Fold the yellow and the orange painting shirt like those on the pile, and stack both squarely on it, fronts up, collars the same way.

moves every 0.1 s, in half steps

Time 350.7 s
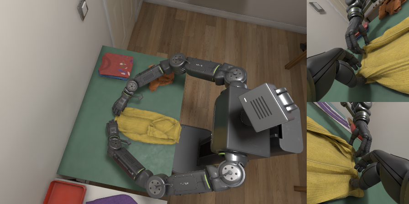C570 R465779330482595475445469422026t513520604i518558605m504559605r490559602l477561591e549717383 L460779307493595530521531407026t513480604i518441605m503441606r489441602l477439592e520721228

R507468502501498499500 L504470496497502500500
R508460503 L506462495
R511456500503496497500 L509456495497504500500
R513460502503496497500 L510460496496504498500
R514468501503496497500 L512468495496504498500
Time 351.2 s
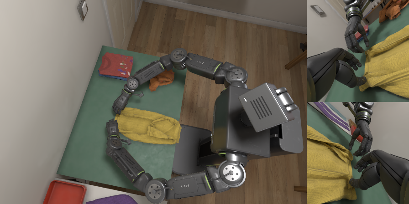C570 R467771331484596476446471421026t513520604i518558605m504559605r490559602l477561591e549711387 L461771306494596528519529406026t513480604i518441605m503441606r489441602l477439592e519716224

R517478501503494497500 L516478494496504498500
R523488501504494499500 L522486491497506500500
R533492497504492499500e506484516 L530492489497508500500
R545496496503492497500e512484522 L543496485497510500500
R557498494503490497500e516484526 L556498481496510498500
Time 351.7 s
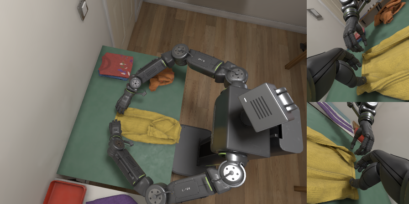C570 R473769331486597478450474417026t513520604i518558605m504559605r490559602l477561591e550707391 L467769304496596526515526405026t513480604i518441605m503441606r489441602l477439592e519714220

R567498493503488497500e520484531 L566498480496512498500
R573498490503486497500 L572498478496514498500
R577498492503486497500 L578498475496514498500e512488457
R577498492503486497500 L578498475496514498500e513486458
R575498491503486497500 L576500476496514498500e514484460
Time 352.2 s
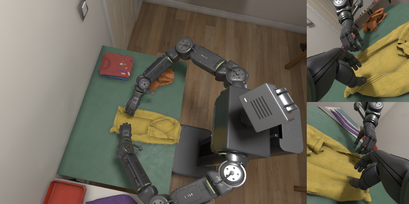C570 R488769329490597479458477412026t513520604i518558605m504559605r490559602l477561591e556703398 L482769299498597523506523403026t513480604i518441605m503441606r489441602l477439592e522711209

R570498490503486497500 L570500479497512500500
R563498491504488499500 L565498482497512500500
R551498494501490499500 L554498485497510500500
R538500495501494499500 L539498489
R524498497 L523500493499504499500
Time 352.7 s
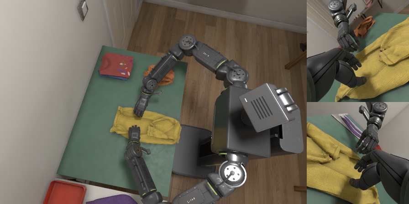C570 R499769327492598480464479409026t513520604i518558605m504559605r490559602l477561591e560701402 L493769296500598521499521402026t513480604i518441605m503441606r489441602l477439592e525709202

L513500496
R507498499500498500500
hold
hold
hold
R503502497501500499500 L503502500497502500500
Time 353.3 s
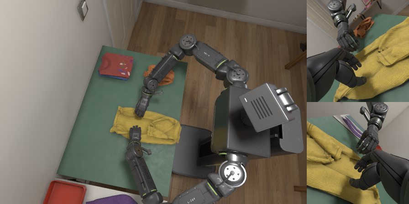C570 R500769327492598480465479409026t513520604i518558605m504559605r490559602l477561591e560701403 L494770295501598521498521402026t513480604i518441605m503441606r489441602l477439592e525709202

R504506496506498497500 L506506500493502501500
R507512493510496496500 L508512500490504501500
R509518492514494495500 L513516499486506502500
R510522491517492495500e466480474 L513522499482508501500
R510524491519492494500e469482475 L513524499480508502500
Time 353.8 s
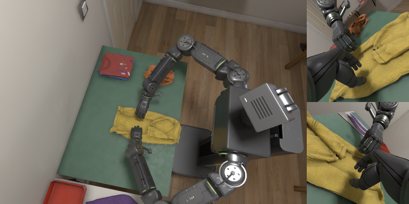C570 R502773326496599489468488406026t513520604i518558605m504559605r490559602l477561591e557699400 L496773295501599512494512401026t513480604i518441605m503441606r489441602l477439592e524708204

R510524493517492495500e469482475 L510524499482506501500
R509524495514494495500e477494478 L510524499484506501500
R507524496511496498500 L507524499
R504524496509500498500 L506522500493502501500
R503524497507500499500 L504524502493500501500
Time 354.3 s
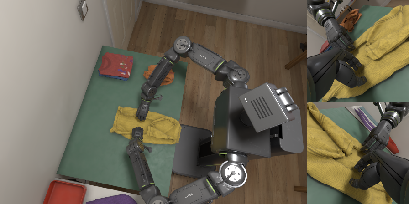C570 R503779325499600498470498404026t513520604i518558605m504559605r490559602l477561591e552697396 L497778295500600503491503400026t513480604i518441605m503441606r489441602l477439592e522708208

R501522499 L501522501
R501518499503500500500 L501518501496500501500
R501512499 L503514500
R503506500
R503502500501500499500
